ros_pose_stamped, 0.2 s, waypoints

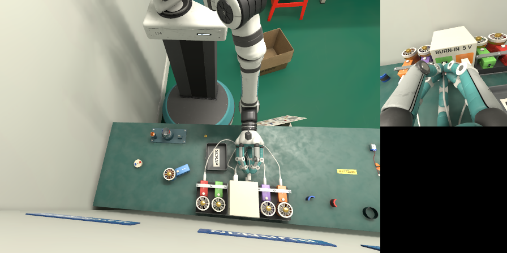R 615 358 887, 97 9 -21, -15 -45 -88, 10, tips 0 -13 146, 12 -4 147, 8 11 147, -8 11 147, -12 -4 147. Base. Camera 775 255 1681, -36 -18 -92, -16 98 -13
pose: {position: {x: 0.6153, y: 0.3581, z: 0.8869}, orientation: {x: -0.677, y: 0.381, z: -0.517, w: 0.359}}
gripper: {position: 0.0105}
thumb: {thumb_x: 0.0000, thumb_y: -0.0129, thumb_z: 0.1464}
index: {index_x: 0.0121, index_y: -0.0039, index_z: 0.1469}
middle: {middle_x: 0.0079, middle_y: 0.0110, middle_z: 0.1468}
ring: {ring_x: -0.0075, ring_y: 0.0109, ring_z: 0.1469}
little: {little_x: -0.0119, little_y: -0.0037, little_z: 0.1467}
base: {forward: 0.0000, left: 0.0000, turn_left: 0.000}

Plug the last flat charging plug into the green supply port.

pose: {position: {x: 0.6160, y: 0.3582, z: 0.8872}, orientation: {x: -0.677, y: 0.381, z: -0.517, w: 0.359}}
gripper: {position: 0.0000}
thumb: {thumb_x: 0.0000, thumb_y: -0.0089, thumb_z: 0.1464}
index: {index_x: 0.0071, index_y: -0.0019, index_z: 0.1469}
middle: {middle_x: 0.0049, middle_y: 0.0070, middle_z: 0.1468}
ring: {ring_x: -0.0045, ring_y: 0.0059, ring_z: 0.1469}
little: {little_x: -0.0069, little_y: -0.0027, little_z: 0.1467}
base: {forward: 0.0002, left: 0.0000, turn_left: 0.000}
